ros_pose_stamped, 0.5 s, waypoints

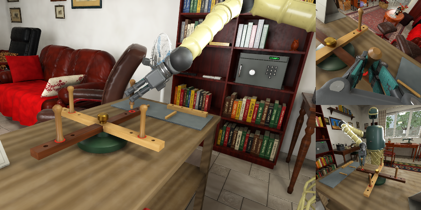R 828 188 923, 69 33 -65, 44 -90 0, 14. Base. Camera 349 793 1124, 49 -82 -30, -85 -53 7
pose: {position: {x: 0.8280, y: 0.1877, z: 0.9228}, orientation: {x: -0.885, y: -0.203, z: -0.409, w: 0.094}}
gripper: {position: 0.0139}
base: {forward: 0.0000, left: 0.0000, turn_left: 0.000}

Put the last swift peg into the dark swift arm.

pose: {position: {x: 0.8269, y: 0.1851, z: 0.9142}, orientation: {x: -0.884, y: -0.203, z: -0.410, w: 0.094}}
gripper: {position: 0.0000}
base: {forward: 0.0000, left: 0.0006, turn_left: 0.000}
